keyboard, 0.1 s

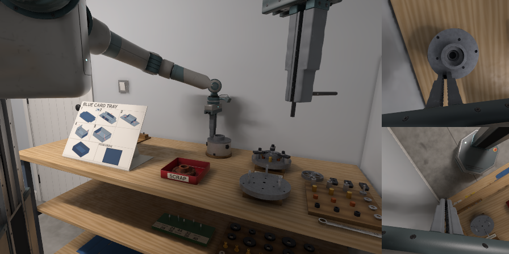R 155 19 318, 0 100 0, -42 0 91, 4. L 121 292 1153, 0 100 0, -49 0 -87, 9. Base. Camera 390, 0 21 98, 100 -1 0

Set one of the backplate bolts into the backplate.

R> x4 L> d1 f1 s1 e12 x9
